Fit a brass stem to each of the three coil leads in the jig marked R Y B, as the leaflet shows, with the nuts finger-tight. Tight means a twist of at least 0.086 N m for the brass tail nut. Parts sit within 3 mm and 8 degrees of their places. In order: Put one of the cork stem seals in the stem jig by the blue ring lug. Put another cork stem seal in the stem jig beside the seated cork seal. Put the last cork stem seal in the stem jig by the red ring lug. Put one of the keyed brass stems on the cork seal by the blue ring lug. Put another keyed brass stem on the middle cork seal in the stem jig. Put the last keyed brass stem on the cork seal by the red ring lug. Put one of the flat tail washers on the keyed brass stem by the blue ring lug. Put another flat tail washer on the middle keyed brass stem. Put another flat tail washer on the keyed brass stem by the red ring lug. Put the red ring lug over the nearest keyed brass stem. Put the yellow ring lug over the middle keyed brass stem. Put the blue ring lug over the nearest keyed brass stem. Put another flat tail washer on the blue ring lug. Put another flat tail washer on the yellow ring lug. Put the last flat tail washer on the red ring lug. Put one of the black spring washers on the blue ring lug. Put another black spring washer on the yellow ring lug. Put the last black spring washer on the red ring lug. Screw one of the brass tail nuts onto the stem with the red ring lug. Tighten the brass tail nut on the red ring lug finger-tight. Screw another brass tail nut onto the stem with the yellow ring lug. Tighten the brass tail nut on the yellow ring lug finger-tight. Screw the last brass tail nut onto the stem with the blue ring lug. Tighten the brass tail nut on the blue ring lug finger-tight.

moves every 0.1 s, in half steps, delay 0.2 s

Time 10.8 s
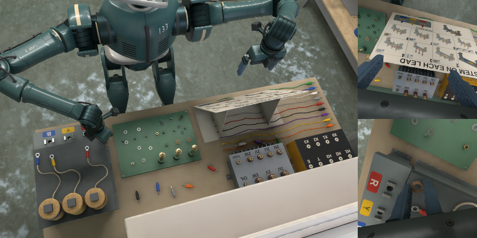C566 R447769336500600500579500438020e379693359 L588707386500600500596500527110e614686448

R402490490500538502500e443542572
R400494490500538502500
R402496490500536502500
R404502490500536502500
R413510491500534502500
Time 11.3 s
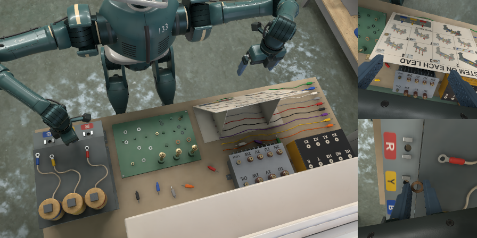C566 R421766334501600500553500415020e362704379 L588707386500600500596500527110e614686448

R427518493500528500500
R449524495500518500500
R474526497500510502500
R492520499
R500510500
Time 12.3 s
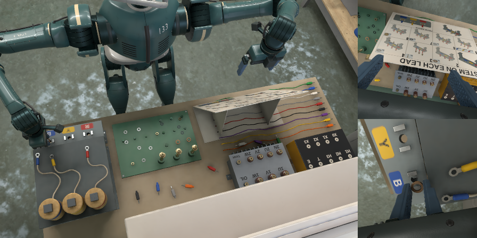C566 R399772332500600501527501404020e356711392 L588707386500600500596500527110e614686448

R498520504
R500518500
R500516500
R500512500
R500510500
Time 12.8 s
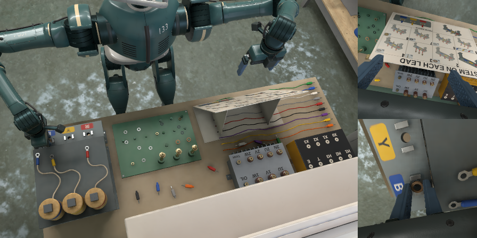C566 R399778333500600500527501404020e356712393 L588707386500600500596500527110e614686448

R500508500
hold
R500504500500500498500
hold
R500504500500500500500
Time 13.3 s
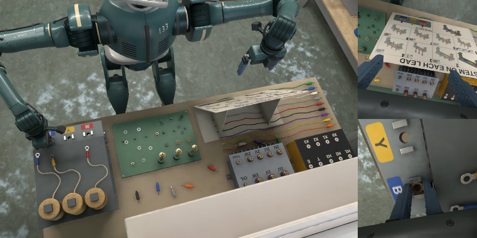C566 R399780333500600500527500404020e356712393 L588707386500600500596500527110e614686448

hold
hold
R500500500
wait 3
R500500500500500500510
R500500500500500500505
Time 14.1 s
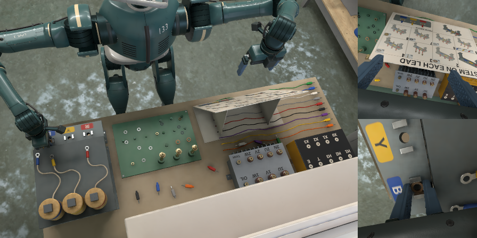C566 R399780333500600500527500404020e356712393 L588707386500600500596500527110e614686448

hold
R502488502
R506470501500498500506
R528460503500490500500
R555458506500480500500
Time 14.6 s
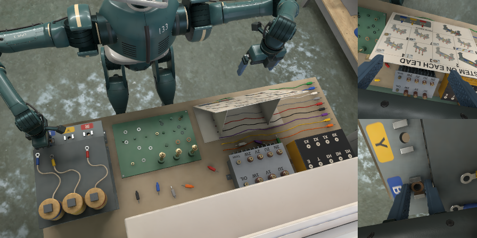C566 R399779333500600500527500404025e356712393 L588707386500600500596500527110e614686448

R583468507500472500500
R601478508500466500500
R610490511502462500500
R612496511502460500500e547460415
R612502513500462500500e557458414
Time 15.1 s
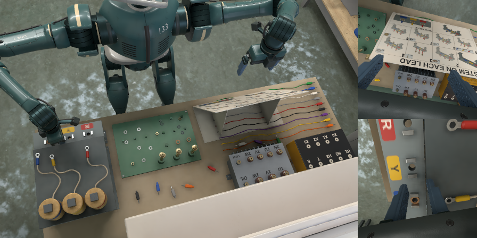C566 R415770335500600500545500411031e359707384 L588707386500600500596500527110e614686448

R610506511500462498500e572462414
R610510511500462498500
R612512511500462498500
R612514511500462498500
R611516509500462498500
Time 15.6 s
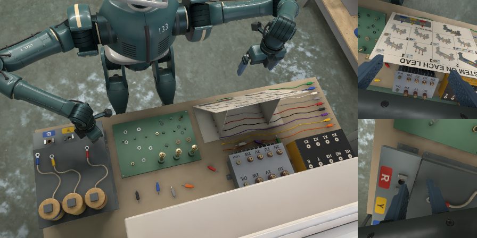C566 R445770338500600500574500432031e376698361 L588707386500600500596500527110e614686448

R609518509500462498500e606496441
R610518511500462500500e610496451
R609520509500462498500e611506460 Le498498504
R609522509502462498500
R609524509500464498500
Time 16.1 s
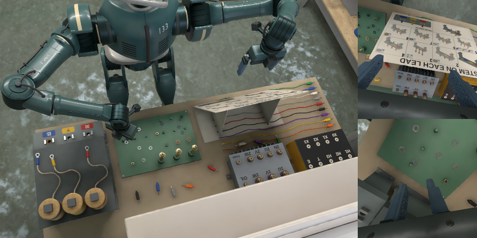C566 R475774340499600500592500462031e404696344 L588707386500600500596500527110e614686448

R610528511500464498500
R607530509500464498500
R607532509500462498500
R605536507498464498500
R599540506498466498500
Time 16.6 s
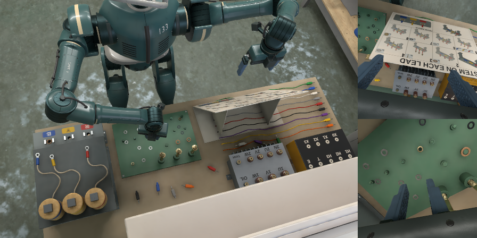C566 R504781343500600501600500495031e433702338 L588707386500600500596500527110e614685448

R585542505500470498500
R567542505500476498500
R540538500498486498500
R518532498
R504520498
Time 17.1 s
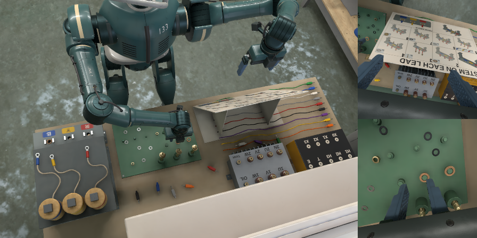C566 R528792346500600501597500524031e457713343 L588707386500600500596500527110e614685448

R500508498500500500500
hold
hold
R500512500
R498522498
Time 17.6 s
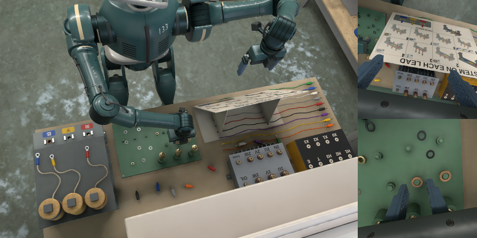C566 R530797345500600500596500527031e460716344 L588707386500600500596500527110e614685448

R498524500e506504503
R500518500e506500503
R500510500e504502502
R500508500e498508500
hold
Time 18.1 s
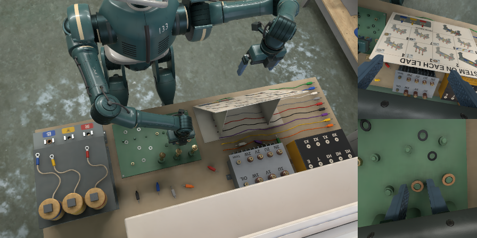C566 R530801345500600500596500527031e461717345 L588707386500600500596500527110e614685448

hold
hold
R500500500500500500485
hold
hold
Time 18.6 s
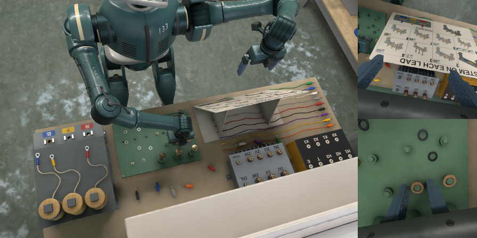C566 R530802345500600500596500527030e461718345 L588707386500600500596500527110e614685448

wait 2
R500500500500500500494
R498490500
R494474499500502500500
R478460496500508500500
R451450497500518500500
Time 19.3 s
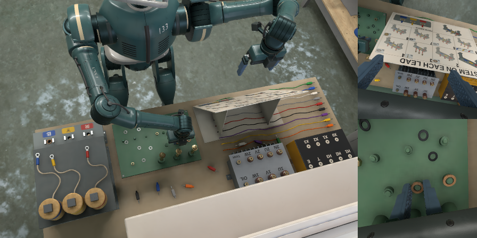C566 R530800345500600500596500527020e461717345 L588707386500600500596500527110e614685448

R429448495500528500500
R417450494500534502500
R409456493502536502500
R407462496502536502500
R407464494500538502500
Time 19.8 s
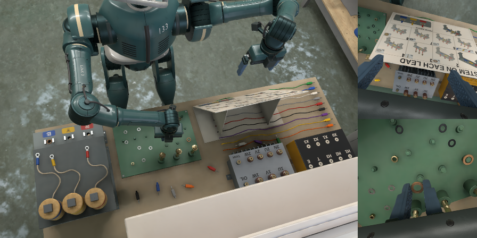C566 R514788344500600499600500505020e446707339 L588707386500600500596500527110e614685448

R409468493500538502500e408466503
R407470494500536502500e406470510
R405472494500536502500e403476516
R407474494500538502500e406480522
R407476496502538502500e406486528
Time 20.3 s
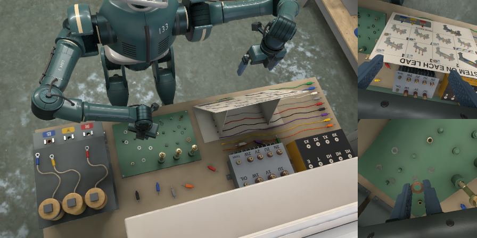C566 R489778343500600500596499471020e421699339 L588707386500600500596500527110e614685448

R409478495502536502500e407490534
R409480493500536500500e408488544
R409480493500536500500e411494549
R409480493500536502500
R409482493500536502500
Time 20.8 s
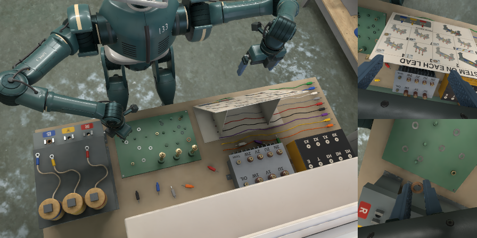C566 R465772341501600500580499441020e396695347 L588707386500600500596500527110e614685448

R409486495500536502500
R407488496500538502500
R409490493500536502500
R409494493500536502500
R409498493500536502500
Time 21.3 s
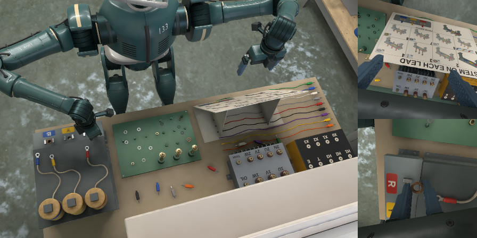C566 R440768340500600500556500417020e373698364 L588707386500600500596500527110e614685448

R417506494500534500500
R431516495500528500500
R453522495500518502500
R476524498500510502500
R492520499
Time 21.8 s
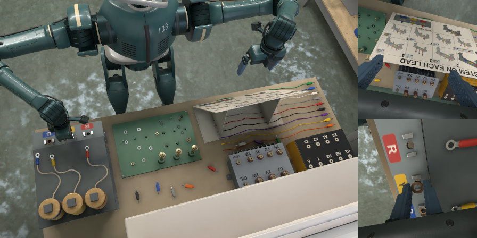C566 R419770339501600500529500404020e360707383 L588707386500600500596500527110e614685448

hold
hold
hold
R500508500
R502516498
R502520498
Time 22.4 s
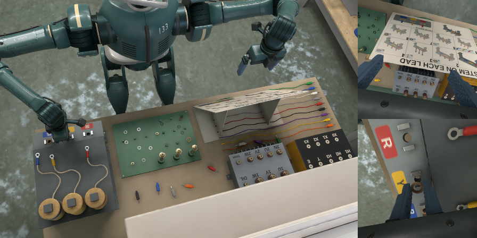C566 R417773338500600500527500404020e359708384 L588707386500600500596500527110e614685448

R502518500
R500516500
R500514500
R500512500
R500510500
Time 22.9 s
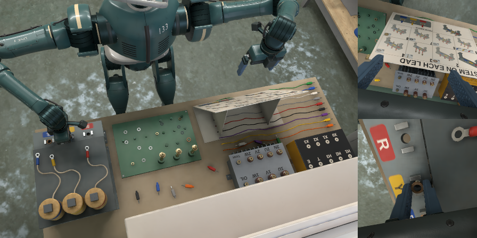C566 R417778338500600500527500404020e359708383 L588707386500600500596500527110e614685448

R500508500
R500506500
hold
hold
R500500500500500500500
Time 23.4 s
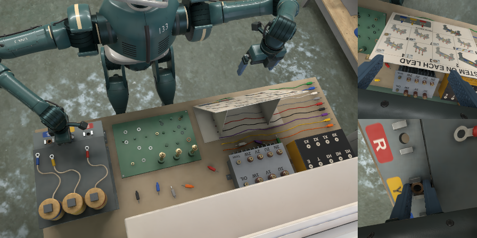C566 R417780338500600500527500404020e360708383 L588707386500600500596500527110e614685448

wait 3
R500500500500500500510
R500500500500500500505
hold
hold
R500494500
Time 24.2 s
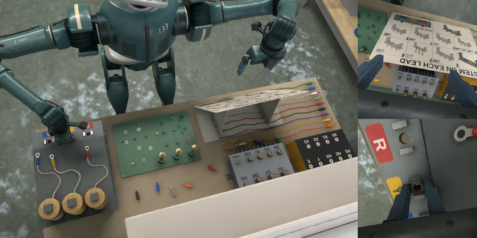C566 R417780338500600500527500404025e360708383 L588707386500600500596500527110e614685448

R504480500
R514466503500494500506
R539460504500486500500
R565462505500476500500
R587472507502468500500
R602484510502464500500
